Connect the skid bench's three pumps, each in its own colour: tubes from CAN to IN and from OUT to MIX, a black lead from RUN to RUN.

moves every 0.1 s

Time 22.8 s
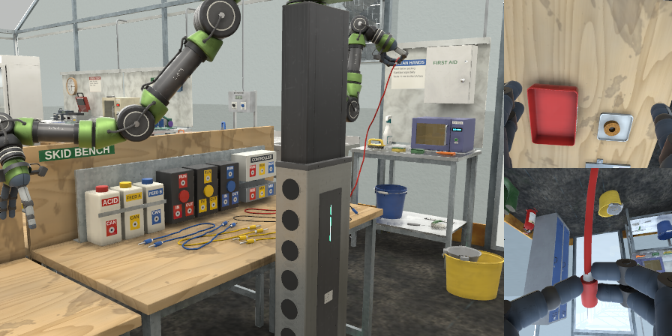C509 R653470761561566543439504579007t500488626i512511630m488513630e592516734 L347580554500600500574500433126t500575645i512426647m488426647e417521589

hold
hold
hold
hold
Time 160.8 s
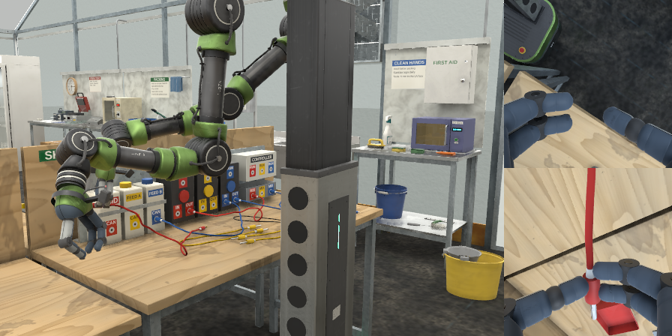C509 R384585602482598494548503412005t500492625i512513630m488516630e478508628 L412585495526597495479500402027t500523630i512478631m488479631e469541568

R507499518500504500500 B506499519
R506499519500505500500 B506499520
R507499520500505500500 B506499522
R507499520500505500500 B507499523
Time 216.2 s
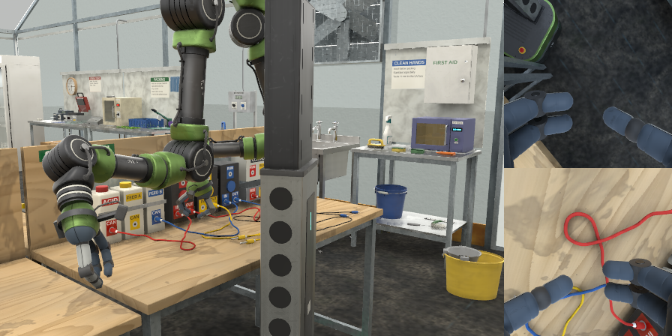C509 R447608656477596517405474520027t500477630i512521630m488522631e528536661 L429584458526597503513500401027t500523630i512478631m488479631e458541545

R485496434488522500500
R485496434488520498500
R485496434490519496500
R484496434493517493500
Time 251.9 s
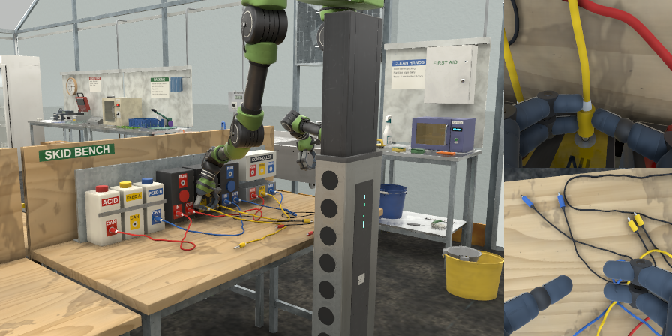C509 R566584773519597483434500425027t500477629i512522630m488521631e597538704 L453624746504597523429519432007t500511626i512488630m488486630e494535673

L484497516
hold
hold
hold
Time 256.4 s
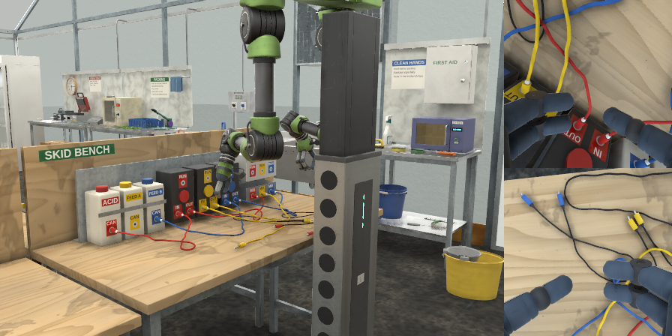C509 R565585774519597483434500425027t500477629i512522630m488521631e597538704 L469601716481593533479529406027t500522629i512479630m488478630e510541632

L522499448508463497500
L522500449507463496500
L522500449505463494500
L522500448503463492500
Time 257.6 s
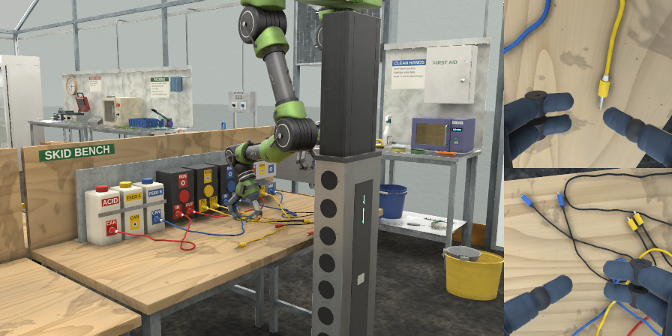C509 R565585774519597483434500425027t500477629i512522630m488521631e597538704 L491613663481598499581515443027t500522629i512479630m488478630e531530604

L504510490
hold
L500500499499500500500
hold
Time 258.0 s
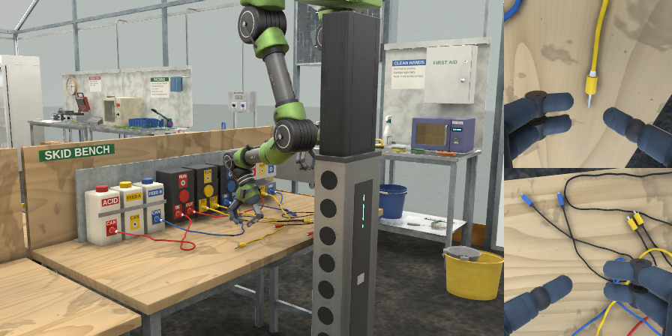C509 R565585774519597483434500425027t500477629i512522630m488521631e597538704 L492616660485599494581509443027t500522629i512479630m488478630e531531606

hold
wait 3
L499500500
hold
hold
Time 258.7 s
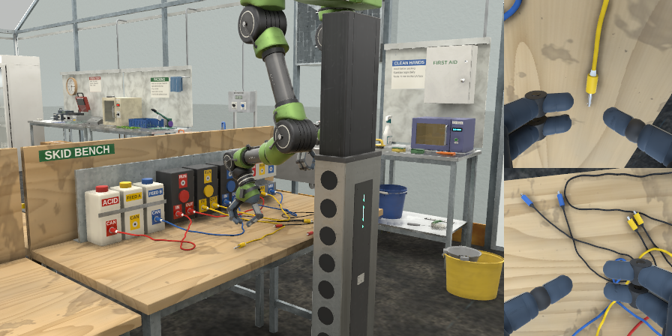C509 R565585774519597483434500425027t500477629i512522630m488521631e597538704 L491616660485599493581509443027t500522629i512479630m488478630e531531606

hold
L500509500
L500519501500501499500
L501530501500502498500
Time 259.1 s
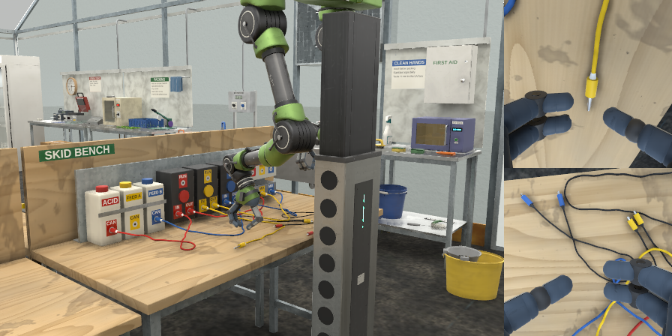C509 R565585774519597483434500425027t500477629i512522630m488521631e597538704 L491620660485599493581508442027t500522629i512479630m488478630e530532607

L500535501
L500535500
L500530499500501499500
L501522500
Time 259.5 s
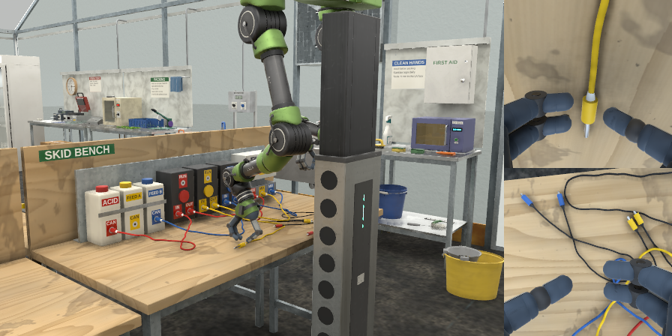C509 R565585774519597483434500425027t500477629i512522630m488521631e597538704 L491632660487599493580507441027t500522629i512479630m488478630e528534612

L501514500
hold
hold
hold
L500501499t500496500i500504500m500504500
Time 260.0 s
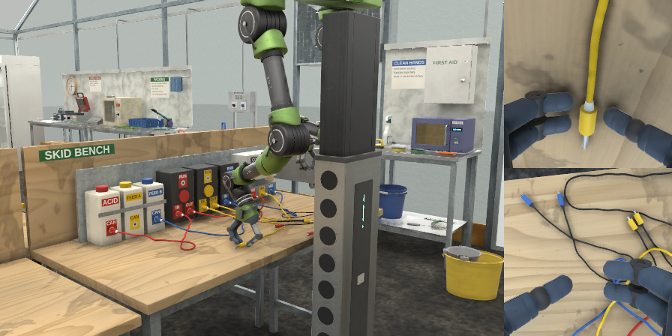C509 R565585774519597483434500425027t500477629i512522630m488521631e597538704 L491634660487599494580507441027t500522629i512479630m488478630e527535613

L500502499i500505500m500505500
L500505499t500496500i500505500
L500507500t500496500i500505500m500505500
Lt500496500i500505500m500505500
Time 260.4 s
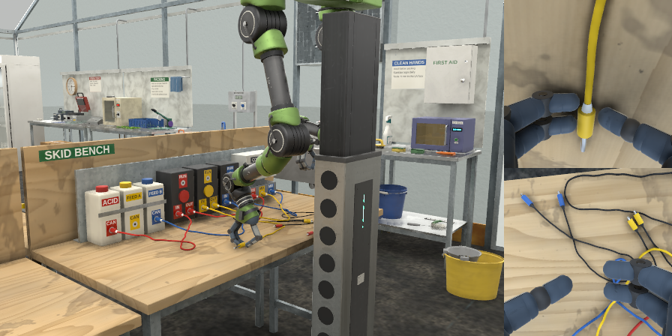C509 R565585774519597483434500425027t500477629i512522630m488521631e597538704 L492635660488599493580506441015t500517628i512485630m488484630e527535613

Lt500497501i500505500m500505500
Lt500498502i500505500m500505500
L499504500t500503502i500504501m500499500
Lt500502502i500500501m500501500
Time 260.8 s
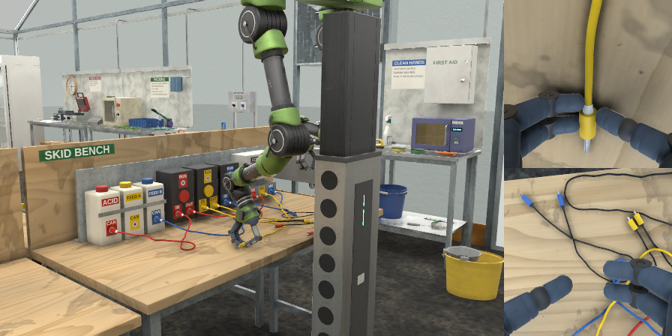C509 R565585774519597483434500425027t500477629i512522630m488521631e597538704 L492635660487599494580506441011t500515628i512489630m488486631e527535614

Lt500495498i500504498m500505497
Lt500489494i500508495m500511494
Lt500485491i500511493m500513492
Li500511494m500512493
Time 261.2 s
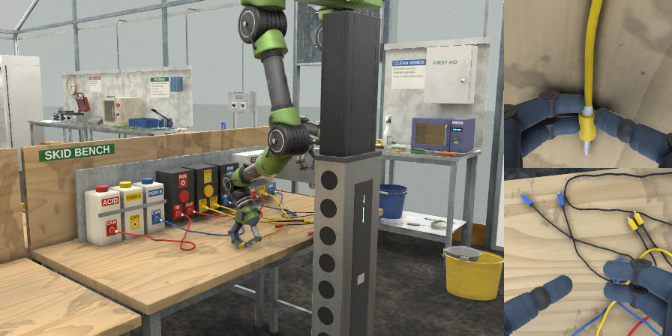C509 R565585774519597483434500425027t500477629i512522630m488521631e597538704 L491636660487599494580506441007t500513626i512490629m488487630e527535614

Lt500488493m500512494
Li500510495
L500501500
L500495500502500502500
L500485499504500504500
L497468499506501506500t500489495i500509496m500511495
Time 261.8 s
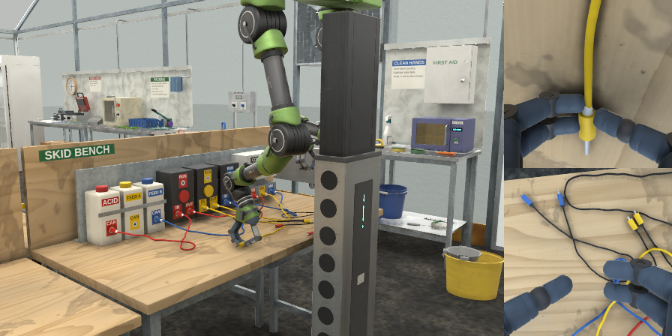C509 R565585774519597483434500425027t500477629i512522630m488521631e597538704 L491634660485599496580509441007t500513626i512489629m488487630e528534612

L493453500506502507500t500492497i500507497m500509496
L485446500504509507500
L477446500501516507500t500490495i500509495m500511494
L467450501498524507500t500489493i500510494m500512493
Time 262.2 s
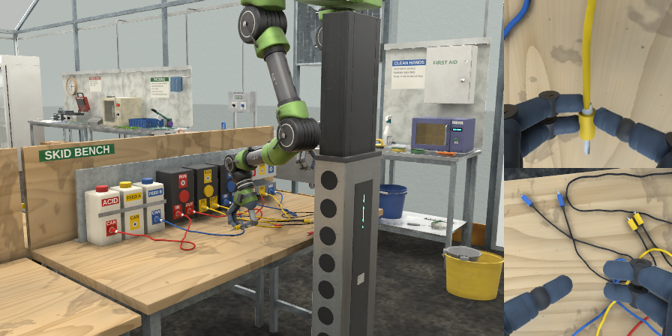C509 R565585774519597483434500425027t500477629i512522630m488521631e597538704 L487617660477597503573519434008t500513627i512489630m488487631e534530605

L460456502495529506500t500487492i500512494m500513493
L454465503493533505500
L450473503491536504500
L447483502490537503500
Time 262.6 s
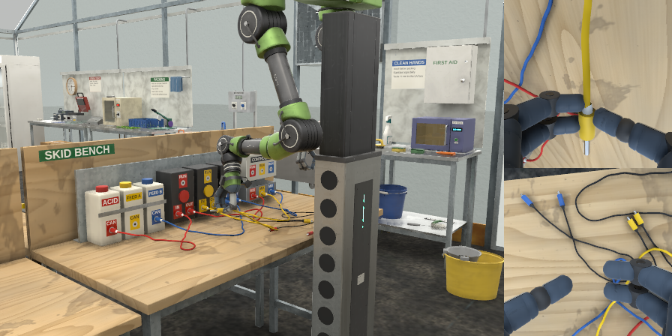C509 R565585774519597483434500425027t500477629i512522630m488521631e597538704 L471603661473596507542518411007t500512626i512489630m488487631e535532610

L446491502490537503500
L446497502490537501500
L446500503491537499500
L446501503491537497500
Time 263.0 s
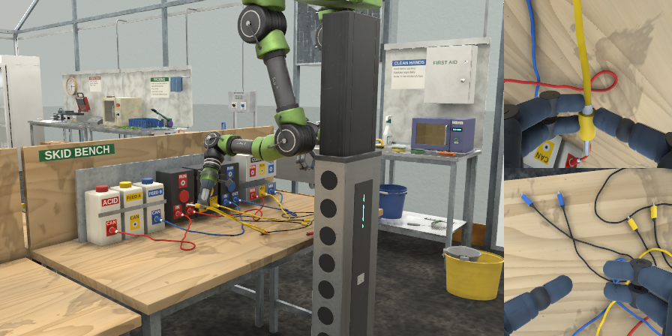C509 R565585774519597483434500425027t500477629i512522630m488521631e597538704 L452601662476597508498507400007t500512626i512489630m488487631e532536621

L444503503492537497500
L443508502493537497500
L442514502494537497500
L445523503495534498500
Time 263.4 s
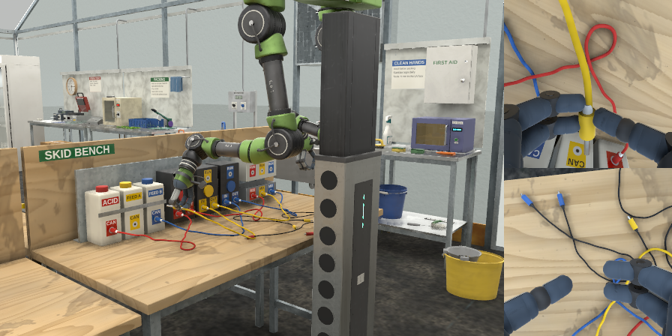C509 R565585774519597483434500425027t500477629i512522630m488521631e597538704 L433603663485598508454500411007t500512626i512489630m488487630e524540632

L448530504497530498500
L452535508498521499500
L455536513499514500500
L461534517
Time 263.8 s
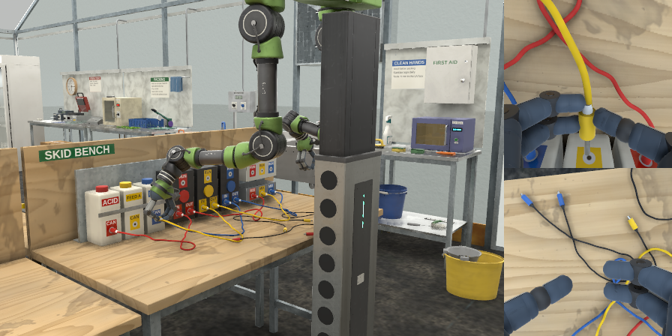C509 R565585774519597483434500425027t500477629i512522630m488521631e597538704 L415615666490599509431499428007t500512626i512489630m488487631e510541640

L468529519
L477521517
L485514513501500500500
L493507506
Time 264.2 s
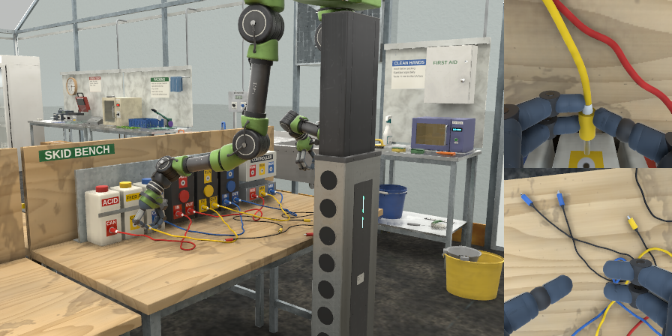C509 R564585774519597483434500425027t500477629i512522630m488521631e597538704 L405624672490599509429499430007t500512626i512489630m488487631e498541646

Lt500491495i500509495m500511495
L500500500t500492496i500508495m500510495
L500499500
hold
